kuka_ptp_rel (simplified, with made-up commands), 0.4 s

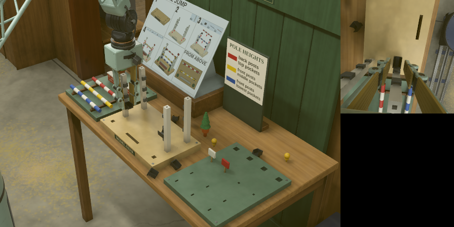R joints -22 51 106 -1 24 -67, 735 277 892, -1 -1 -100, -100 0 1, 40. Torso joints 237. Camera -106 -1128 1938, 50 66 -56, 80 -60 -1

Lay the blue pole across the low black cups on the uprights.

PTP_REL {A1 1.84, A2 -2.69, A3 1.66, A4 0.57, A5 0.59, A6 -2.37}
